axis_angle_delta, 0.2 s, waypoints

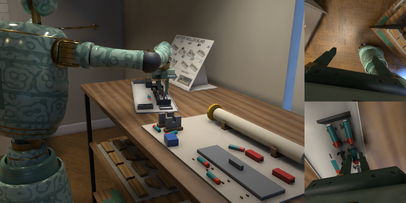R 549 -388 25, 0 0 -100, 66 -75 0, 24. L 361 381 128, 0 0 -100, 0 -100 0, 110. Base. Camera -699 -1231 442, 77 56 -30, 59 -81 -1

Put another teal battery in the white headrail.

right position: 0.0 0.0 0.1; rotation: -0.83 0.54 0.14 0.1
left position: 0.0 0.0 0.0
base: 0.0 0.0 0.0
